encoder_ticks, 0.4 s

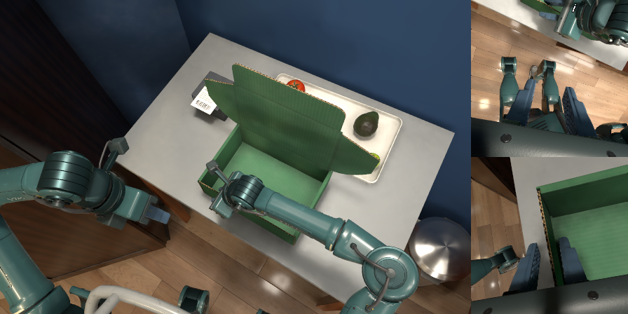R joints 105 22 -103 102 -78 50 1, 448 57 86, 12 49 -86, 97 -25 0, 26. L joints 133 43 -81 109 -46 95 -106, 312 105 333, 9 -28 -95, -8 -96 28, 36. Torso joints 312. Base. Camera 214 -158 946, 37 22 -90, 30 -95 -10
3245,2303,879,3205,1163,2622,2061,26,3566,2538,1124,3286,1523,3132,839,36,312,0,0,2048

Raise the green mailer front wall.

3243,2301,878,3202,1161,2620,2061,0,3566,2538,1124,3286,1523,3132,839,36,312,0,0,2048
